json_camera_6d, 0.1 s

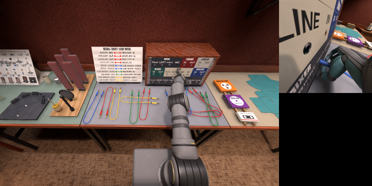R 391 -79 955, 2 16 99, 100 4 -3, 11, tips 11 22 90, 15 55 91, 5 37 53. Base. Head 0 49. Camera 710, 0 -66 -75
{"arm": {"position": [0.391, -0.079, 0.955], "rotation": [0.039, -0.987, 0.155, 0.999, 0.035, -0.027], "gripper": 0.011, "thumb": [0.011, 0.022, 0.090], "index": [0.015, 0.055, 0.091], "middle": [0.005, 0.037, 0.053]}, "base": [0.000, 0.000, 0.000], "head": [-0.001, 0.851]}

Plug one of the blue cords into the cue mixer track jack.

{"arm": {"position": [0.391, -0.078, 0.956], "rotation": [0.039, -0.987, 0.155, 0.999, 0.035, -0.027], "gripper": 0.014, "thumb": [0.013, 0.021, 0.091], "index": [0.014, 0.058, 0.091], "middle": [0.005, 0.038, 0.061]}, "base": [0.000, 0.000, 0.000], "head": [-0.001, 0.851]}
